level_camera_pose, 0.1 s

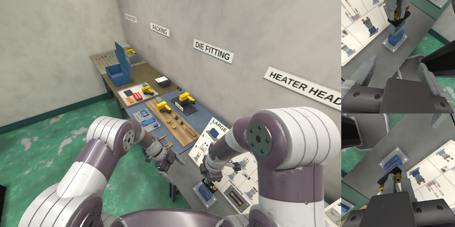R 164 645 261, -2 100 2, -8 -2 100, 16. L 36 662 292, 63 72 -30, -43 0 -90, 94. Base. Camera 813, 0 69 73, 100 0 0
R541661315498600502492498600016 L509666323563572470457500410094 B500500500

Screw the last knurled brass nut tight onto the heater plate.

R541661315498600502539499592000
